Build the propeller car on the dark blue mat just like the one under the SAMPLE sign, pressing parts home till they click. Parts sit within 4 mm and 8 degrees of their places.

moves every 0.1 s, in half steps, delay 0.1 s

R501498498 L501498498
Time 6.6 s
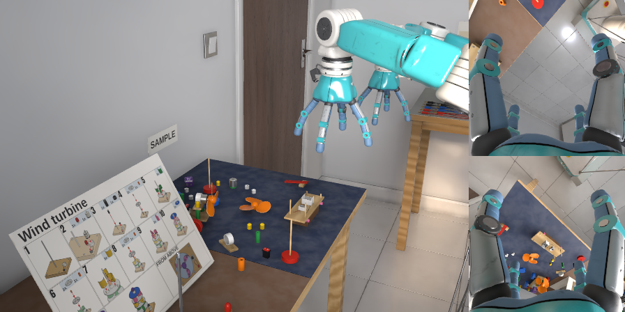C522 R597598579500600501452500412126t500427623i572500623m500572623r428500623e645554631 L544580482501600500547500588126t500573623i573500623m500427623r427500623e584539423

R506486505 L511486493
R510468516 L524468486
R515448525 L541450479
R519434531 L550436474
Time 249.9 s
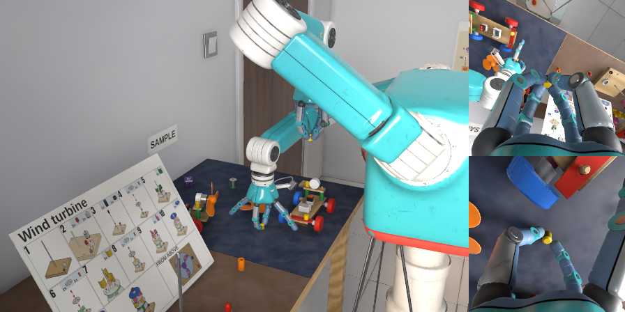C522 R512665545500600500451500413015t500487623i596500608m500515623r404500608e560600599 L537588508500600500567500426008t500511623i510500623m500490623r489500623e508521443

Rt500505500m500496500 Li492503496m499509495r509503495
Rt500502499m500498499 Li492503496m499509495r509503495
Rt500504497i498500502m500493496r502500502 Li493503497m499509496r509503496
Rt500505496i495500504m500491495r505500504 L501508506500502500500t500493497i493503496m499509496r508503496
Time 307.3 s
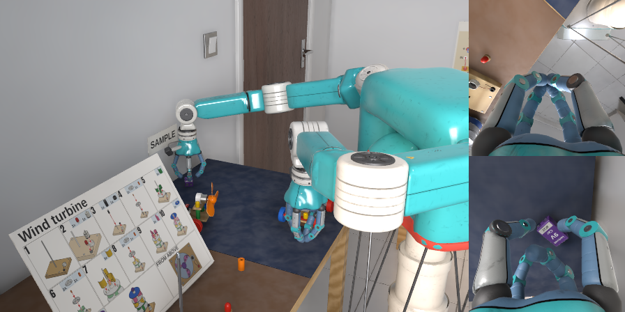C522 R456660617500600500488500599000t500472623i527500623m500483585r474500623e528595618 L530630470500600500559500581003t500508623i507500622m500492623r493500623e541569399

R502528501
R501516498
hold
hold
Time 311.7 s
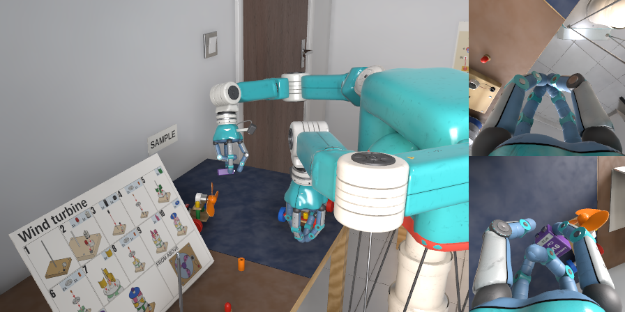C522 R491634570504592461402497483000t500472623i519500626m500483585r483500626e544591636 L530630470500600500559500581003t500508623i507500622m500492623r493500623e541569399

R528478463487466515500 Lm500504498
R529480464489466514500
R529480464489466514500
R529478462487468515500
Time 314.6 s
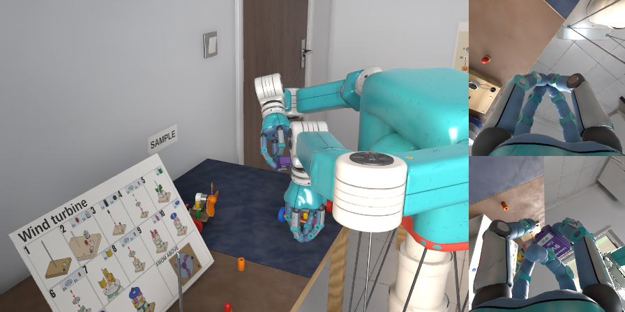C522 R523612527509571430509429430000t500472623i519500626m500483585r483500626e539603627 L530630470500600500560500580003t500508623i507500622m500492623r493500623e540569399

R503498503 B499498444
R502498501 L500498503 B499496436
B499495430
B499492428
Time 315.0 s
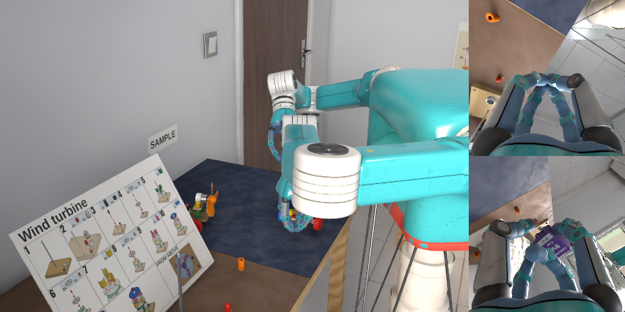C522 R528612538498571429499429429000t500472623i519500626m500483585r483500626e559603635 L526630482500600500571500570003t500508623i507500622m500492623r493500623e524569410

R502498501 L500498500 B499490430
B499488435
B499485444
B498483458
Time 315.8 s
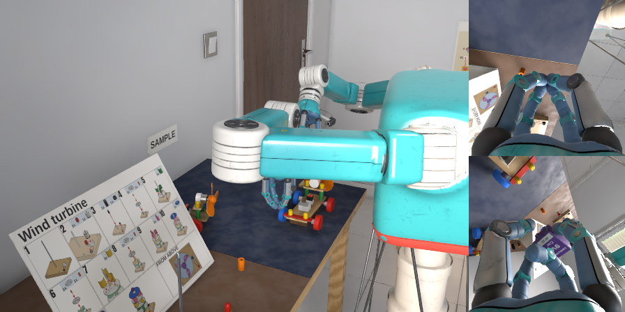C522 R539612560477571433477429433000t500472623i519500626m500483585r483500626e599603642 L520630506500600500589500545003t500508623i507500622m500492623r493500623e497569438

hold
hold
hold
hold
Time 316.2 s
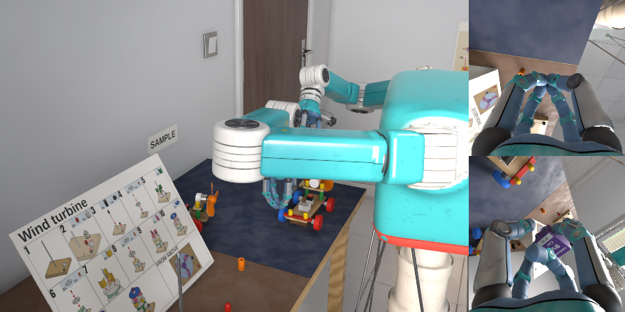C522 R540612560477571433477429433000t500472623i519500626m500483585r483500626e600603642 L521630506500600500590500545003t500508623i507500622m500492623r493500623e497569438

hold
hold
hold
R507498498 L503494505501492498500r504500498 B500500500
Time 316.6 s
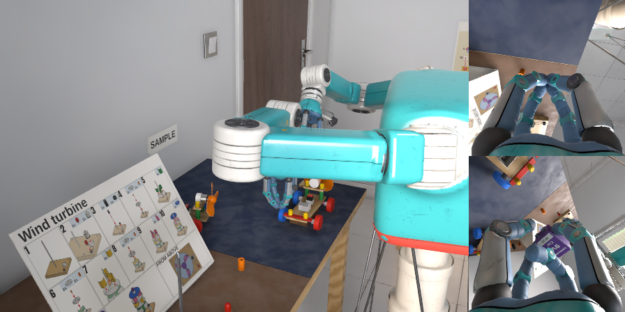C522 R540612560477571433477429433000t500472623i519500626m500483585r483500626e600603642 L521630506500600500590500544003t500508623i507500622m500492623r493500623e497569439

R512498495 L505490509505482497500t500504500i502500500m500497500r497500500
R508498496 L507486514508472494500t500517501i516500501m500483501r482500501
L513482513509466492500t500525501i526500501m500473501r472500501
L512480517511464493500t500522500i524500500m500475500r474500500
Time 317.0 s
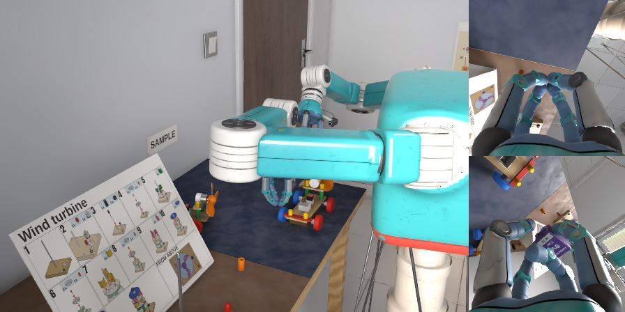C522 R541613559477571433477429433000t500472623i519500626m500483585r483500626e601603642 L521629509503600503584496555012t500513623i510500623m500488623r489500623e497570439

L508484519511464493500i516500500
L508484519509464492500m500493499
L512482517509464492500m500498500r497500500
L512480517509464492500
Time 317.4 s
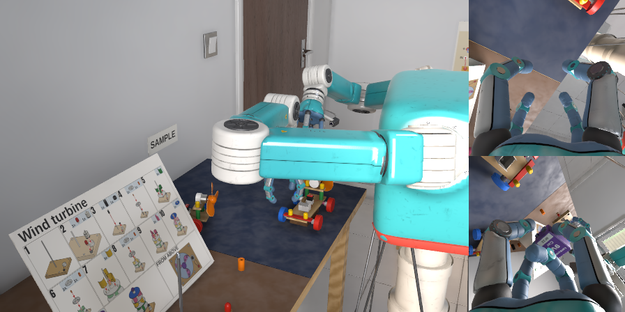C522 R542613559477571433477429433000t500472623i519500626m500483585r483500626e601603642 L523625513506599511565487574057t500535623i533500623m500465623r465500623e497570438

L510482519510464490500r501500500
L509482520510464490500r501500500
L510482519509464489500t500499500m500501500
L510482519509464489500r501500500
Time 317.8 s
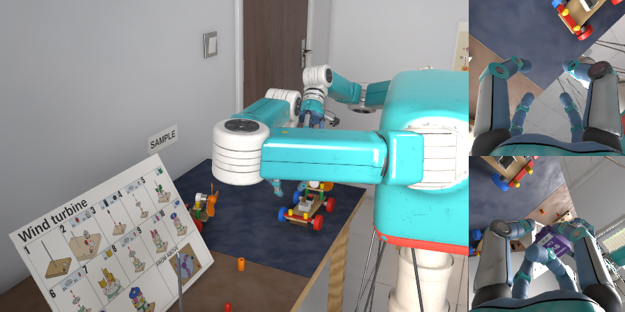C522 R542612559477571433477429433000t500472623i519500626m500483585r483500626e601603642 L525622517509597520542478588058t500535623i534500623m500464623r464500623e497570438

L510482519509466486500
L510482519509466486500
L509482518507466485500
L510482519507466485500
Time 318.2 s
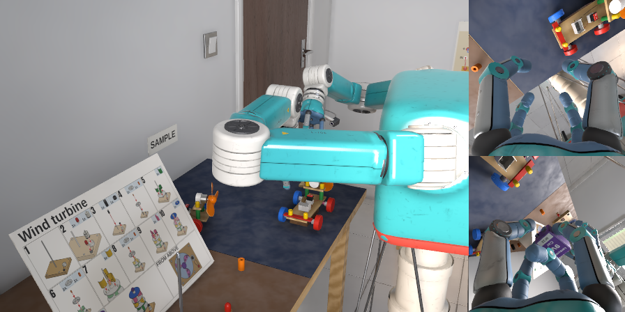C522 R542612559477571433477429433000t500472623i519500626m500483585r483500626e601603642 L527618521512595529515470594056t500534623i534500623m500465623r465500623e497570438

L510482519507466485500
L510482519508466484500e500496497
L510482519507466482500
L509482518505466481500
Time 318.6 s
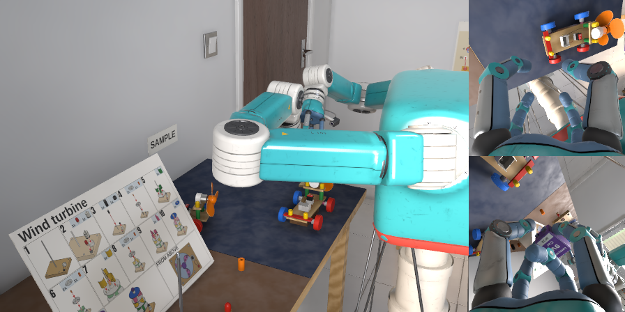C522 R542612559477571433477429433000t500472623i519500626m500483585r483500626e601603642 L529615526514592537487465593056t500534623i534500623m500465623r465500623e497570438

L510482519505468481500
L510482519506468479500
L510482519506468479500
L512484517505468478500
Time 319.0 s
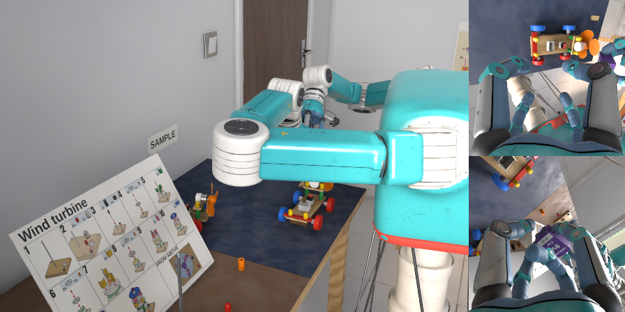C522 R542613559477571433477429433000t500472623i519500626m500483585r483500626e601603642 L531611530517588545459465584056t500534623i534500623m500465623r465500623e497571439

L510484519505470478500
L509482518505470478500
L509482518505470475500
L510482519505470475500
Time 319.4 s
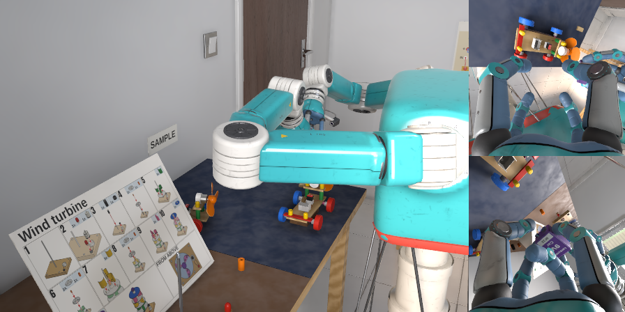C522 R542612559477571433477429433000t500472623i519500626m500483585r483500626e601603642 L533608535520583552436471571056t500534623i534500623m500465623r465500623e497572440

L510482519505472475500
L510482519505472475500
L510482519503472474500
L510484519503472474500
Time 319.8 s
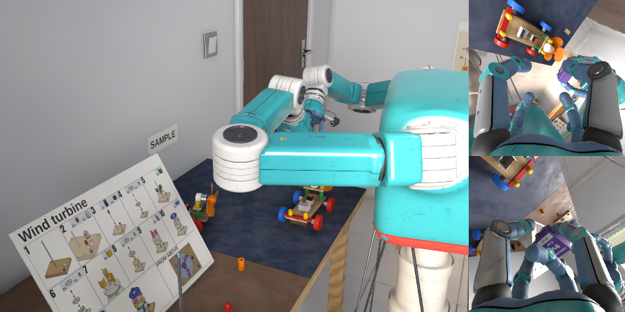C522 R542612559477571433477429433000t500472623i519500626m500483585r483500626e601603642 L535605539523577559417483554056t500534623i534500623m500465623r465500623e497574441

L509484518503474477500
L508486512504478483500
L506490508503484487500
L505494504501492493500
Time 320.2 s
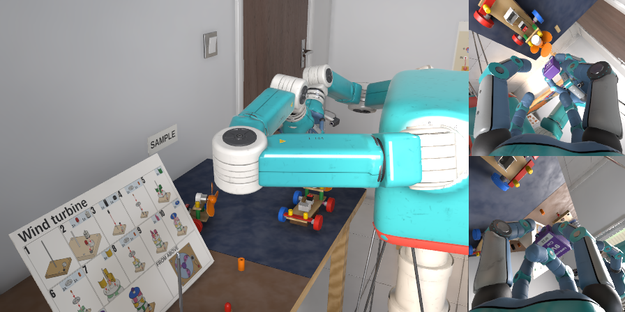C522 R542612559477571433477429433000t500472623i519500626m500483585r483500626e601603642 L537602543523572565407497537056t500534623i534500623m500465623r465500623e497575442

L503496503
hold
hold
L505506509503500500500t500496500i496500500m500504500r505500500
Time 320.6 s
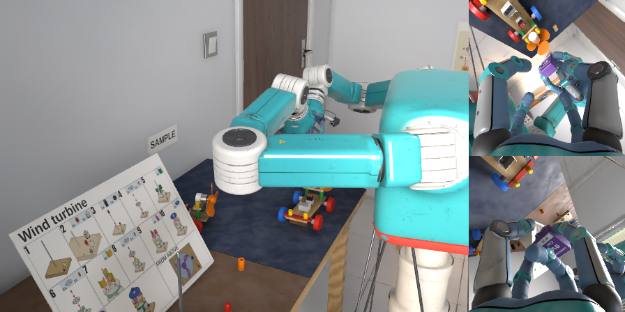C522 R542612559477571433477429433000t500472623i519500626m500483585r483500626e601603642 L537601544524571566406500533056t500534623i534500623m500465623r465500623e497576443

L509514520506500499500i495500500m500505500
L511518524506500499500t500496500i495500500m500505500r505500500
L511518524t500496500i495500500m500505500r505500500
L511522524t500496500i495500500m500505500r505500500
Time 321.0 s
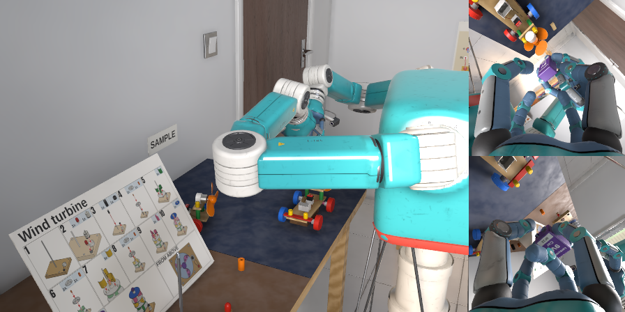C522 R542612559477571433477429433000t500472623i519500626m500483585r483500626e601603642 L538604547524569568406499533048t500531623i530500623m500469623r469500623e497579445

L511522524t500496500i495500500m500505500r505500500e503508525
L507514516t500496500i495500500m500505500r505500500
Lt500496500i495500500m500505500r505500500
Lt500496500i495500500m500505500r504500500
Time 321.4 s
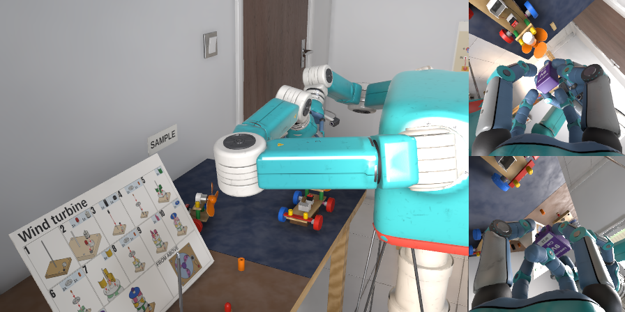C522 R542613559477571433477429433000t500472623i519500626m500482585r483500626e601603642 L540608552524569569406499533038t500526623i525500623m500474623r477500623e498581450

Lt500496500i495500500m500505500r504500500
Lt500496500i495500500m500505500r504500500
Lt500496500i495500500m500505500r504500500
Lt500496500i495500500m500505500r504500500
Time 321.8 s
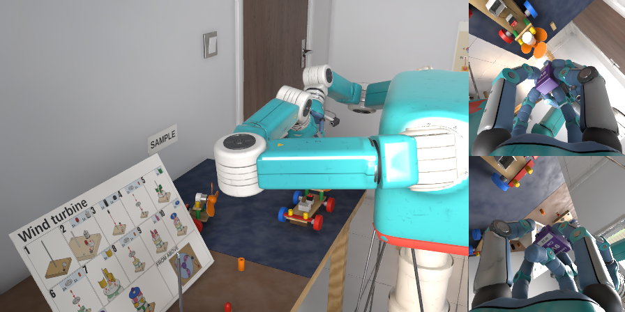C522 R542612559477571433477429433000t500472623i519500626m500483585r483500626e601603642 L540608552524569569406499533028t500521623i519500623m500480623r481500623e498581450

Lt500499500i495500500m500506500r505500500
Ri507500500r493500500 Lt500501500i495500500m500500499
Ri506500500r494500499 Li494500500m500500499r505500500
Ri506500499 Lt500494497i492500496m500511495r507500496
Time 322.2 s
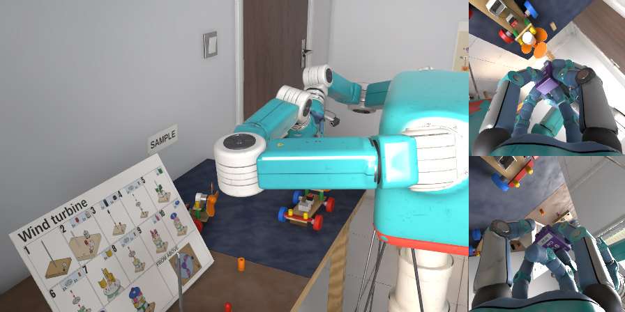C522 R542612559477571433477429433000t500472623i519500626m500483585r482500626e601603642 L540608552524569569406499533025t500520623i515500624m500482624r485500623e498581450

Ri506500499r494500499 Lt500481490i475500483m500528484r524500484
Ri505500499r494500499 Lt500472482i463500467m500539469r536500468
Ri503500499 Lt500470479i461500462m500541464r538500464
Ri502500499r497500499 Li462500463
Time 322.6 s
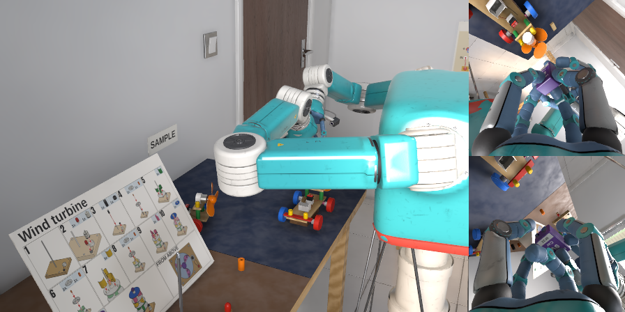C522 R542612559477571433477429433000t500472623i526500625m500483585r475500624e601603642 L540609552524569569406499533020t500518622i512500623m500484623r487500622e498581450

Ri501500499
Ri501500499 Lr537500465
hold
hold
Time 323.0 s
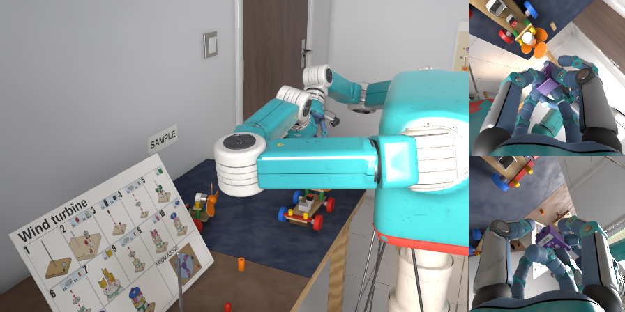C522 R542612559477571433477429433000t500472623i528500624m500483585r472500623e601603642 L540609552524569569406499533020t500517622i512500623m500485622r488500622e498581450

R507482514 L497488487502504504500
R514466530501500498500 L494480479501508508500
R523458542508500496500 L496486483500516516500
R532458549517500496500 L501498493499524520500
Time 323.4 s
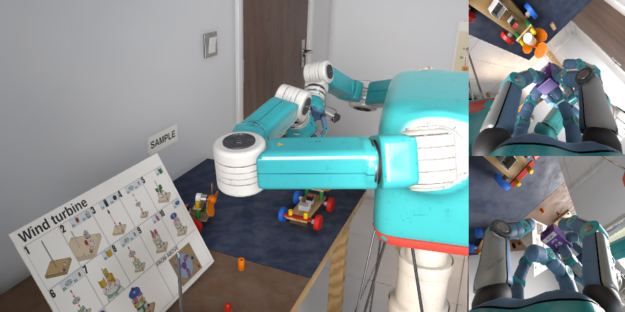C522 R543609562477571434476430433000t500472623i528500623m500483585r472500623e603600643 L539607550524569568407496536020t500517622i512500623m500485622r488500622e497579448

R539462553525500492500 L503506500498528524500
R543464551532498490500 L504508501500528526500
R546466551533498488500 L504508501500528526500
R548466552533500488500 L503510503500528526500
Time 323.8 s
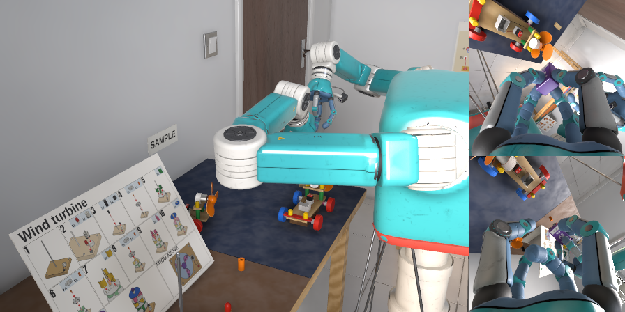C522 R551602574481583447473444422000t500472623i528500623m500483585r472500623e608588647 L539608549524573563417482553020t500517622i512500623m500485622r488500622e497577450

R547466554533500488500 L503510503500528526500
R547468554533500488500 L503510503500528526500
R545468552533500488500 L503508503500528526500i462500464m500541463r537500466
R545468552533500488500 L503508503500528526500
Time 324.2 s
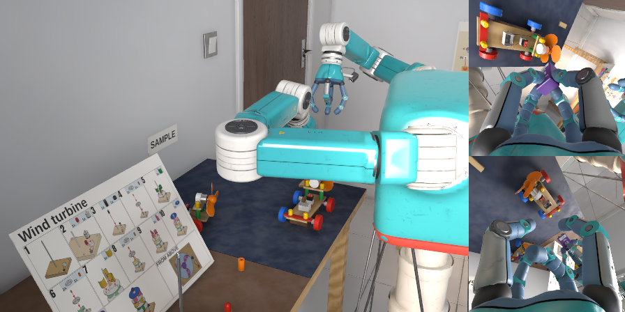C522 R561595586489594469469467411000t500472623i528500623m500483585r472500623e613575649 L540611550523578558435467569020t500517622i512500623m500485622r488500622e498575453

R542468550533500488500e533438498 L504510501498528524500
R540470546529498490500e538434492 L504510501499530523500
R535476536525498492500e536448494 L504510501499530523500
R524484527518500494500e522470495 L503510503499530523500
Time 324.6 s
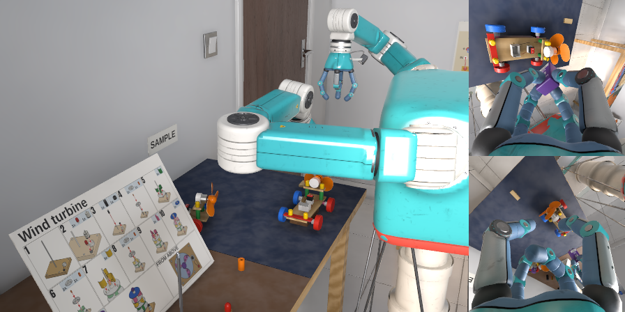C522 R570589597497600492467491406000t500472623i528500623m500483585r472500623e620562648 L540613550520582553459458581020t500518622i512500623m500485622r488500622e498572456

R511490515 L502510504499530523500
R505494504503500500500 L503510503498530522500
L503508503498532522500
R501498498 L503508503498532522500
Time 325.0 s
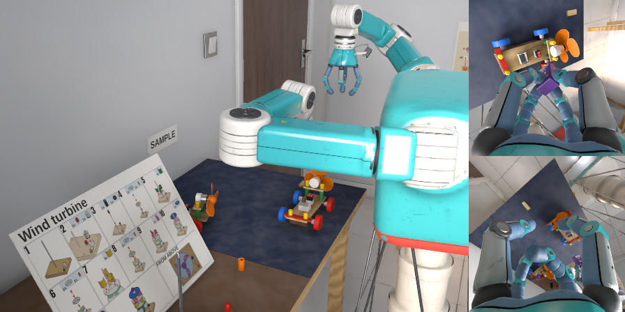C522 R573587601500600500467500406000t500472623i528500623m500483585r472500623e623558647 L540616551518586548485454588020t500518622i512500623m500485622r488500622e499571460

L503510503496532520500
L504510501498532519500
L504510501498532519500
L503510503496532517500
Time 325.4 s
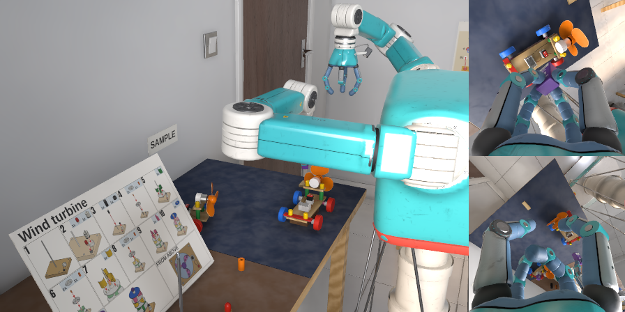C522 R573587601500600500467500406000t500472623i528500623m500483585r472500623e623558648 L541619551516589542514455588020t500518622i512500623m500485622r488500622e500569464

L503508503496534517500
L503508503496534517500
L503510503497534516500
L503510503497534516500
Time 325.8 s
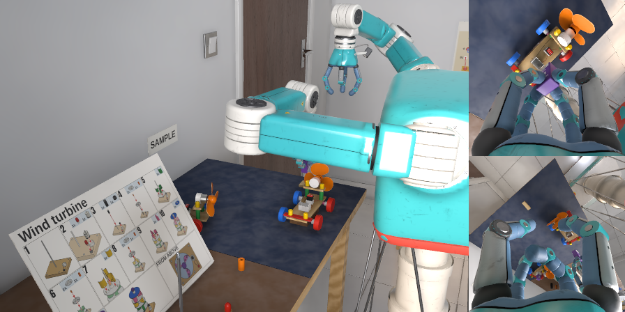C522 R573587601500600500467500406000t500472623i528500623m500483585r472500623e623558648 L541622551514592536541461583020t500518622i512500623m500485622r488500622e502568468

L504510501496534515500
L504510501496534515500
L503510503496534515500t500471479i463500465m500541462r537500467
L503508503496534515500
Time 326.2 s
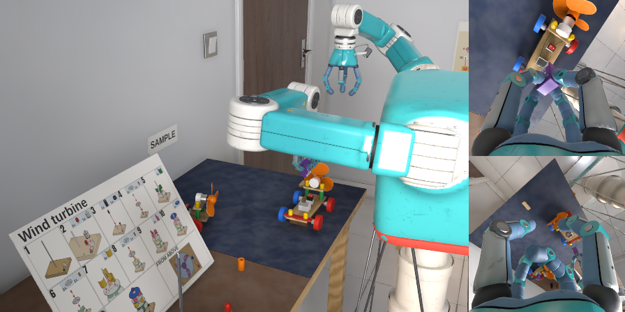C522 R573587601500600500467500406000t500472623i528500623m500483585r472500623e623558648 L542625552512594531565469570020t500518622i512500623m500485622r488500622e503568471

L503508503494534513500
L503510503494536513500
L503510503494536511500
L503510503495536509500
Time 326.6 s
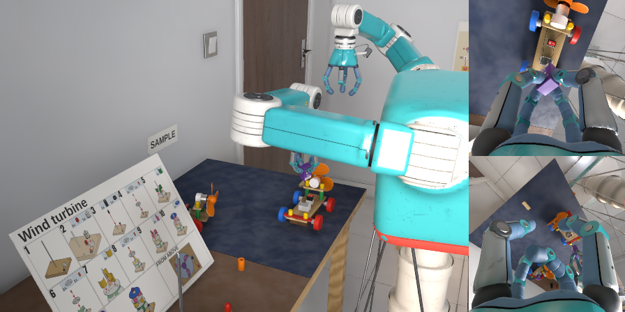C522 R573587601500600500467500406000t500472623i528500623m500483585r472500623e623558648 L542627552509597524584479551020t500517622i512500623m500485622r488500622e505568475

L503510503495536509500
L503510503494536511500
L506510502492536509500
L503510503494536508500
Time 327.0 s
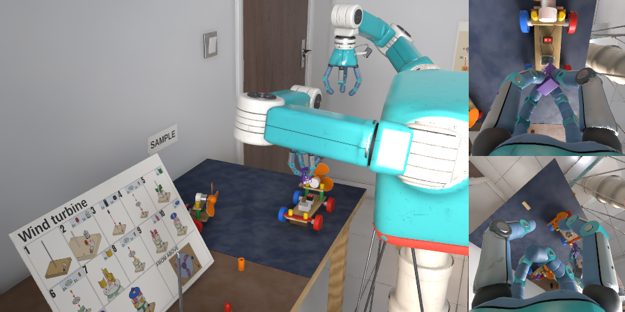C522 R573587601500600500467500406000t500472623i528500623m500483585r472500623e623558648 L543630553508598518595487527020t500517622i512500623m500485622r488500622e507568479

L503510503494536508500
L503508503494536508500
L504508501494536508500
L503510503494536508500
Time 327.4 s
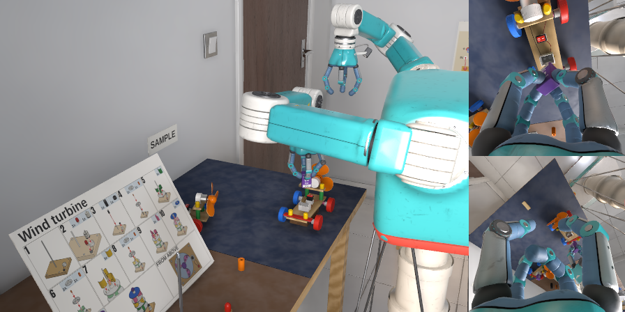C522 R573587601500600500467500406000t500472623i528500623m500483585r472500623e623558648 L543633553506599511600494500020t500517622i512500623m500485622r488500622e509569483

L503510503492536506500
L503510503492536506500
L503510503494536508500i463500466m500541461r536500468
L504508501495534506500
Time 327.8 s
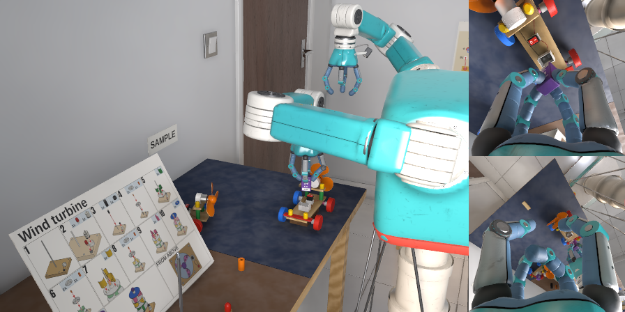C522 R573587601500600500467500406000t500472623i528500623m500483585r472500623e623558648 L543636554503600504596498474020t500517622i512500623m500485622r488500622e512570487

L504506501496526505500
L502504501496520505500
hold
hold
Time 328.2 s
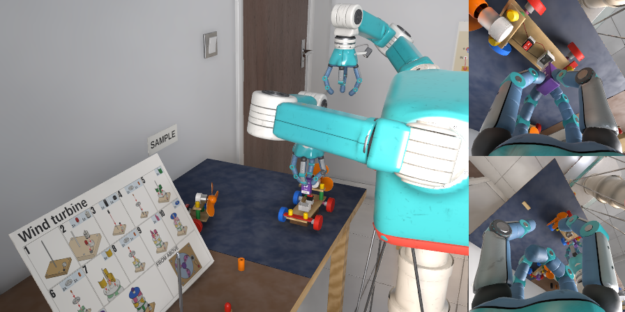C522 R573587601500600500467500406000t500472623i528500623m500483585r472500623e623558648 L544638554500600500589500454020t500517622i512500623m500485622r488500622e514570489

L503498500500500500500
hold
L501500498
L499514502500500497500
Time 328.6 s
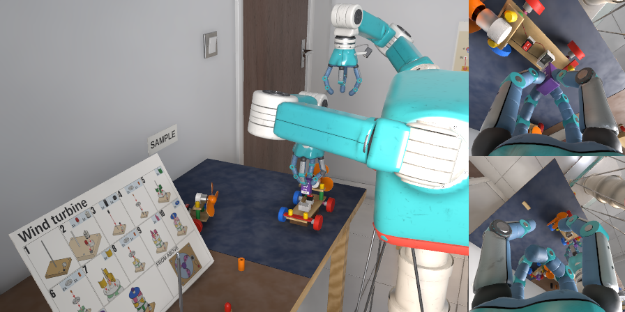C522 R573587601500600500467500406000t500472623i528500623m500483585r472500623e623558648 L544638554500600500588500453020t500517622i512500623m500485622r488500622e514570490

L496528505498498496500
L499528504
L502522501
L500516500
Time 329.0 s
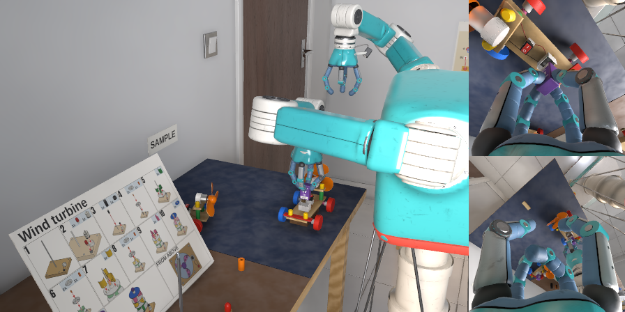C522 R573587601500600500467500406000t500472623i528500623m500483585r472500623e623558648 L543643555502600499589498454020t500517622i512500623m500485622r488500622e515573490

L500516500
L503518500
L503520500m500541460r536500469
L501514498
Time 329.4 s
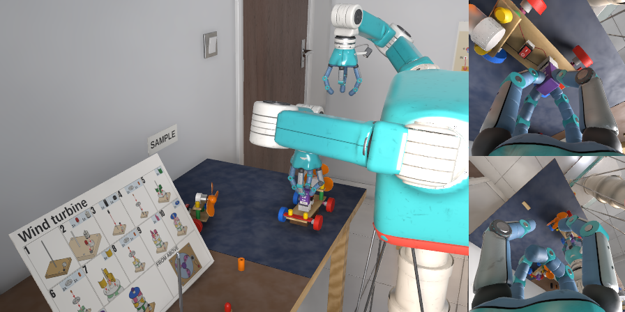C522 R573587601500600500467500406000t500472623i528500623m500483585r472500623e623558648 L543647555501600499589498454020t500517622i512500623m500485622r488500622e515576491

hold
hold
L501514498
L501524498
